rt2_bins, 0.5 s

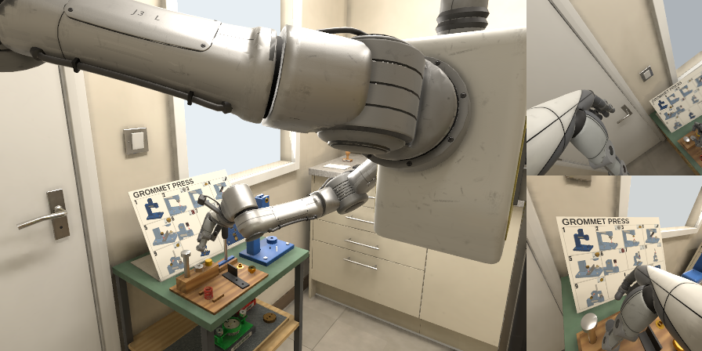R 673 18 911, 36 38 -85, 73 -68 0, 24, tips 15 22 122, 17 78 123, 7 47 81, -10 43 71. L 617 238 1447, 0 0 -100, -100 0 0, 104, tips 9 10 133, 25 -112 135, 6 -113 135, -11 -113 131. Camera -47 585 1342, 62 -75 -24, -77 -63 -1

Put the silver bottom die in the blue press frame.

0 135 130 103 126 130 113 199 128 127 128 128 128 129 128 128 128 127 128 128 128 128 128 128 128 128 0 128 128 128 128 128 128 128 128 128 128 128 128
